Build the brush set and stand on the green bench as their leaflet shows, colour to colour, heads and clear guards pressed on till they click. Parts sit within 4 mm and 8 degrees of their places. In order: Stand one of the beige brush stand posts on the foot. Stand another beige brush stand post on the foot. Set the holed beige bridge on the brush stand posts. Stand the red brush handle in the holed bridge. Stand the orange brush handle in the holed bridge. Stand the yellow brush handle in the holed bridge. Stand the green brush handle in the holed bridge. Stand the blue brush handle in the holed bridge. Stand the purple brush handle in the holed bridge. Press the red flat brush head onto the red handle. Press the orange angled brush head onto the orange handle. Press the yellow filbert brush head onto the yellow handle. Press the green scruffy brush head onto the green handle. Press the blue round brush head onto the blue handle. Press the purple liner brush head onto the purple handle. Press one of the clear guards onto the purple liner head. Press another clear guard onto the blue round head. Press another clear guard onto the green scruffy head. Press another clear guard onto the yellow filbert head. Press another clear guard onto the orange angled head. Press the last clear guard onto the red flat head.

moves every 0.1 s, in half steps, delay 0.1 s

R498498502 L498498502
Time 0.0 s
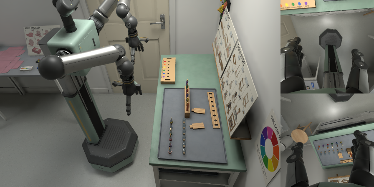C545 R464701443501600500526500596126t500425645i523574647m500574647r477574647e398612414 L467696543500600501473501404126t500576645i523426647m500426647r477426647e461604615

R498494502 L498494502
R498484502e504486502 L498484502e502486498
R498468502e504470502 L498470502e504470498
R498456502e504458502 L498458502e502460498
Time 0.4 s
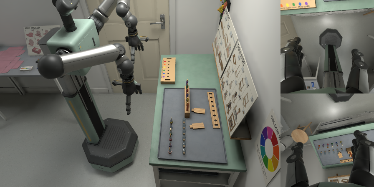C545 R464697443501600500526500596126t500425645i523574647m500574647r477574647e397608414 L467692543500600501473501404126t500576645i523426647m500426647r477426647e461600615

R496448502e502456504 L496448502e498456498
R496450502e502458504 L496448502e498458500
R498456502e504460502 L498456502e502460498
R498458502e506460502 L498460502e502462498
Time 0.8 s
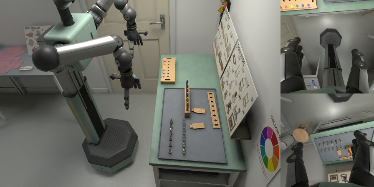C545 R464687444501600500526500596126t500425645i523574647m500574647r477574647e397599415 L467682543500600501473501404126t500576645i523426647m500426647r477426647e460591616

R500456502e504460502 L498458500e502460498
R498460502e504460502 L498460502e502462498
R496462500e504460502 L498462502e502462498
R498458502e504460502 L498460502e502462498
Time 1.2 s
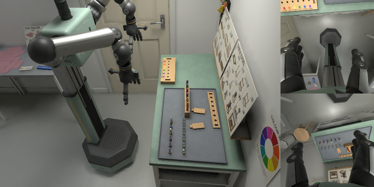C545 R464678443501600500527500596126t500425645i523574647m500574647r477574647e397590415 L467673543500600501473501404126t500576645i523426647m500426647r477426647e460582616

R498458502e506462502 L496460502e502462498
R498464502e506464500 L496464502e504464498
R498474502e508468499 L498474502e508468495
hold
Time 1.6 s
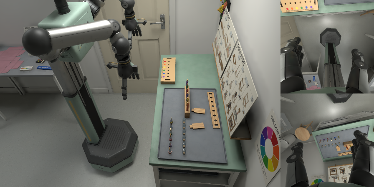C545 R464671443501600500526500596126t500425645i523574647m500574647r477574647e398582414 L467666543500600501473501404126t500576645i523426647m500426647r477426647e461574615

hold
hold
hold
R496496502
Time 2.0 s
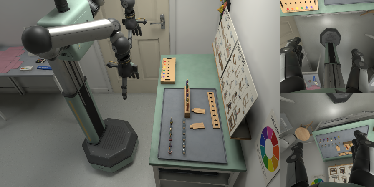C545 R465671443501600500527500596126t500425645i523574647m500574647r477574647e398581414 L467666543500600501473501404126t500576645i523426647m500426647r477426647e461573615

hold
B505497494
B513492484
B521486473
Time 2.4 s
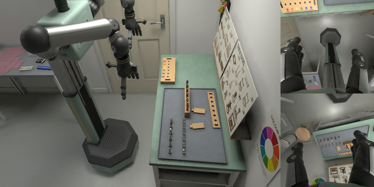C545 R463670441501600499529500596126t500425645i523574647m500574647r477574647e397581411 L468665540500600500471500404126t500576645i523426647m500426647r477426647e465573611

B528480464
B536474455
B542470448
B545468442
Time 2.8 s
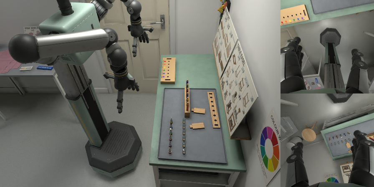C545 R461671412500600500541500591126t500425645i523574647m500574647r477574647e391582394 L479666510500600501459500409126t500576645i523426647m500426647r477426647e485573582

B547466439
B548464437
B547465438
B545468441
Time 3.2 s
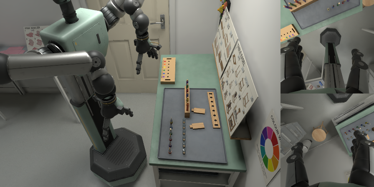C545 R450670375501600500558500582126t500425645i523574647m500574647r477574647e377581371 L486666468500600501442500418126t500576645i523426647m500426647r477426647e505573538

B541471447
B537473452
B530479462
B523485471
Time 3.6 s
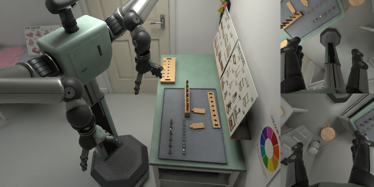C545 R437671348501600500569499572126t500425645i523574647m500574647r477574647e364581355 L486666434500600501431501428126t500576645i523426647m500426647r477426647e515573502

B514491482
B505496493
hold
hold
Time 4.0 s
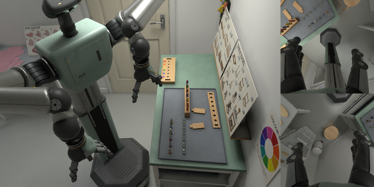C545 R433670343501600500571500570126t500425645i523574647m500574647r477574647e361581352 L485665428500600501429501430126t500576645i523426647m500426647r477426647e517573494

hold
hold
hold
hold
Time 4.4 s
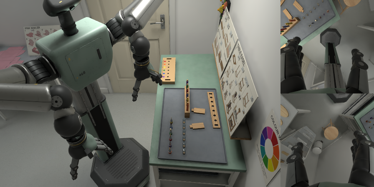C545 R434671343501600500571500570126t500425645i523574647m500574647r477574647e361581352 L486666428500600501429501430126t500576645i523426647m500426647r477426647e517573494

hold
hold
hold
E502500
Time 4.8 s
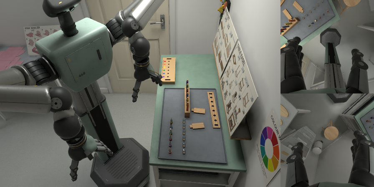C545 R433670343501600500571500570126t500425645i523574647m500574647r477574647e361581351 L485665428500600501429501430126t500576645i523426647m500426647r477426647e517573494

E519500
E548500
E581500
E606500
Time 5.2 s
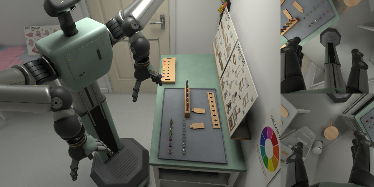C545 R434671343501600500571500570126t500425645i523574647m500574647r477574647e361581352 L486666428500600501429501430126t500576645i523426647m500426647r477426647e517573494

E614500
E603500
E574500
hold
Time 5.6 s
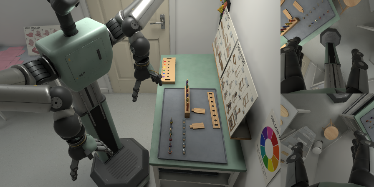C545 R433670343501600500571500570126t500425645i523574647m500574647r477574647e361581352 L485665428500600501429501430126t500576645i523426647m500426647r477426647e517573494

hold
hold
hold
hold
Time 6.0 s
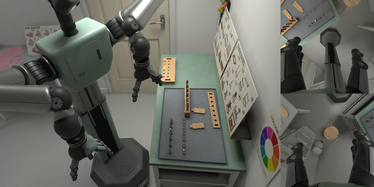C545 R433670343501600500571500570126t500425645i523574647m500574647r477574647e361581352 L485665428500600501429501430126t500576645i523426647m500426647r477426647e517573494

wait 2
Li500498499r500498499
Li500491496r500491496
Li500483491r500483491
Li500481489r500481489
Li500481487r500481487
Li500486490r500486490
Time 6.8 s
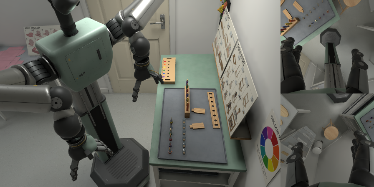C545 R434670343501600500571500570126t500425645i523574647m500574647r477574647e361581352 L486665428500600501429501430126t500576645i523408637m500426647r477408637e517573494

Li500492494r500492494
hold
hold
L504506504500492500500t500496500m500504500
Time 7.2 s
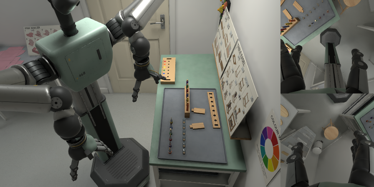C545 R433670343501600500571500570126t500425645i523574647m500574647r477574647e361581352 L485665428500600501429501430126t500576645i523397629m500426647r477397629e517573494

L509514507500482500500t500493500m500507500
L519526510500468502500t500491500m500509500
L527536512500456502500t500490500m500510500
L531542513500450502500t500491500m500510500
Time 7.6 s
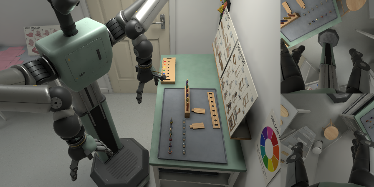C545 R433670343501600500571500570126t500425645i523574647m500574647r477574647e361581352 L489671430499600501447500415112t500566645i523397629m500437647r477397629e520578495

L531542515500448502500t500492500m500510500
L531542515500446502500t500494500m500511500e521530510
L531542513500448502500t500494500m500511500e517528510
L531542513500448502500t500493499m500511500
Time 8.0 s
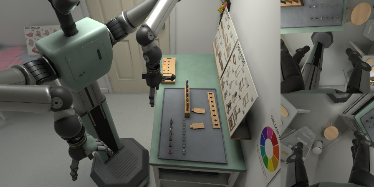C545 R434670343501600500571500570126t500425645i523574647m500574647r477574647e361581351 L497681432497600500484500401090t500558646i523397629m500450647r477397629e525585497

L529542513502448502500t500493499m500511500
L531542513502448500500t500492499m500511500
L531542513502448500500t500492500m500510500
L531542513502448502500t500491500m500505500
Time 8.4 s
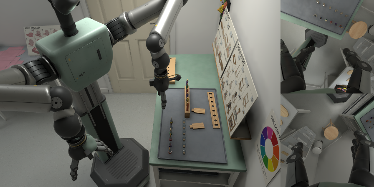C545 R434670343501600500571500570126t500425645i523574647m500574647r477574647e361581352 L504690434495600500525502403069t500550645i523397629m500463647r477397629e530593500

L531542513502448502500t500491500m500503500
L529542513502448502500t500491500e513528511
L529540513502448502500t500495500
L529540513502448502500t500495499i500501501m500511498r500501501
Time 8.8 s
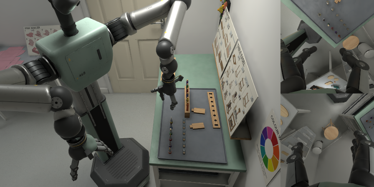C545 R434670343501600500571500570126t500425645i523574647m500574647r477574647e361581352 L511700436493600500561504421058t500540645i523397629m500465647r477397629e533600503

L531542513502448502500t500499500i500500499m500501500r500500499
L531544515504448502500t500497500
L529542513504448502500t500497500
L531542513504448500500i500498498r500498498e506524503
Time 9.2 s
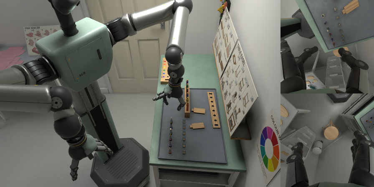C545 R434670343501600500571500570126t500425645i523574647m500574647r477574647e361581352 L518710439491600500587507451053t500538645i523401632m500467647r477401632e535607506

L531540513504448500500i500498498r500498498
L529540513504448502500
L529542511504448502500
L531542513504448502500i500498498r500498498
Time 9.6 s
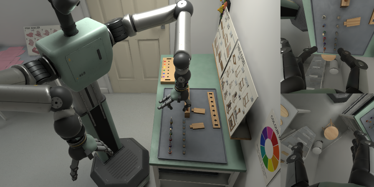C545 R434670343501600500571500570126t500425645i523574647m500574647r477574647e361581352 L525719441490599500599510490052t500536645i523402633m500467647r477402633e536613507

L531542513504448502500
L531542513504448502500i500495495
L529542513504448502500r500497498e502526498
L529540513506448503500
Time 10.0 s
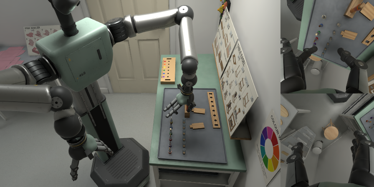C545 R434670343501600500571500570126t500425645i523574647m500574647r477574647e361582352 L532729443488599499595512530052t500536645i523403634m500467647r477403634e537620509

L529540513506448503500r500496497
L529542511506450503500r500496496
L531542513506450503500
L531542513506448503500r500496497
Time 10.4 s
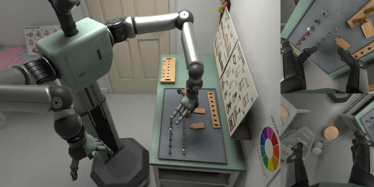C545 R434670343501600500571500570126t500425645i523574647m500574647r477574647e361582352 L539739446486599499575511565052t500536645i523402633m500467647r477401632e538627508

L529540513506448503500r500496496
L527540510506448503500e499526488
L529542511506448503500r500499499
L531542513508450503500
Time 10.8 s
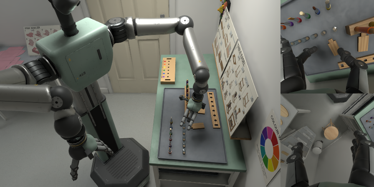C545 R434670343501600500571500570126t500425645i523574647m500574647r477574647e361581352 L546748448484599498543509590052t500536645i523402633m500467647r477397629e538633507

L529542513508450503500
L527540510508450503500
L525542512508452501500
L517540508504466500500
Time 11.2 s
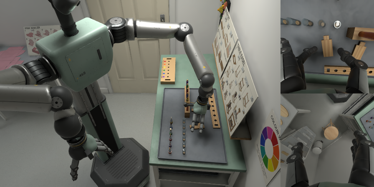C545 R434670343501600500571500570126t500425645i523574647m500574647r477574647e361581352 L552758450483598498506503600052t500536645i523402633m500467647r477398629e537641504

L508534505502480500500
L502518502500490500500
hold
hold
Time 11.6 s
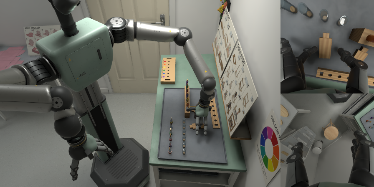C545 R434670343501600500571500570126t500425645i523574647m500574647r477574647e361581352 L554763450482598497497502600052t500536645i523402633m500467647r477398629e536645503

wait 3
L498496502
hold
L496496502
hold
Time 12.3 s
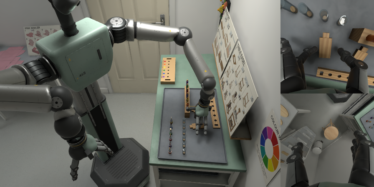C545 R434670343501600500571500570126t500425645i523574647m500574647r477574647e361581352 L554763450483598497497502600052t500536645i523402633m500467647r477398629e536644503

hold
L488510495t500498500m500501500
L479522490m500504499
L479530492t500493499i500497498m500511498r500503503
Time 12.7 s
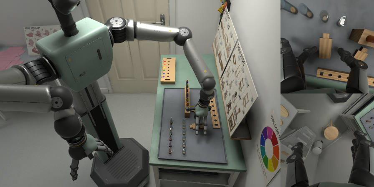C545 R434670344501600500571500570126t500425645i523574647m500574647r477574647e361581352 L552764450483598497497502600051t500536645i523402633m500467647r477398629e536646502

L486532497t500499500i500495496m500501500r500499500
L492526499
L494518501t500501501m500495501r500499499e498508480
L496508500e500502482
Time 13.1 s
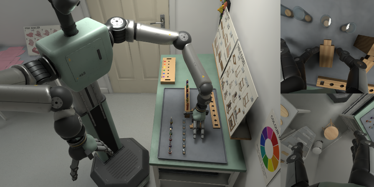C545 R434670343501600500571500570126t500425645i523574647m500574647r477574647e361581352 L550771449482598498497502600046t500533645i523399630m500470647r477398630e535649500

Le499506490
L498506504500500500500
hold
Lt500498500m500502500
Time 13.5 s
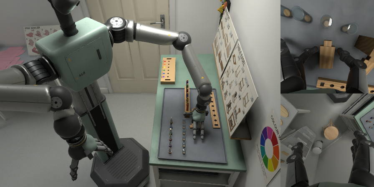C545 R433670343501600500571500570126t500425645i523574647m500574647r477574647e361581352 L550771449483598498497501600048t500534645i523399630m500468647r477399630e535649499

Lt500495500m500505500
L498504502m500505500
Lm500505500
Lt500495500m500505500
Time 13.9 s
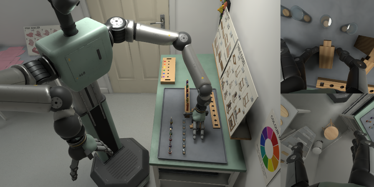C545 R433670344501600500571500570126t500425645i523574647m500574647r477574647e361581351 L550771449483598499497501600042t500532645i523399630m500472647r477399630e535649499

Lm500505500
Lt500495500m500505500
Lm500505500
Lt500498499m500503499
Lt500494499i500501500m500508498r500501500
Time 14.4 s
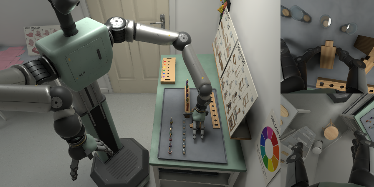C545 R434670343501600500571500570126t500425645i523574647m500574647r477574647e361581352 L550771449483598499497501600038t500532645i523399630m500477647r477399630e535649499

Lt500491498i500504504m500512496r500504503
Lt500490498i500507506m500512496r500507505
Lt500489498i500507505r500506504
Li500507505r500503502
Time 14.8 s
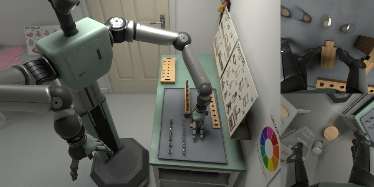C545 R434670344501600500571500570126t500425645i523574647m500574647r477574647e361581352 L550771449483598499497501600035t500532645i523405636m500479646r477410639e535649499

Li500505504r500501500
Li500506504
hold
L498502500
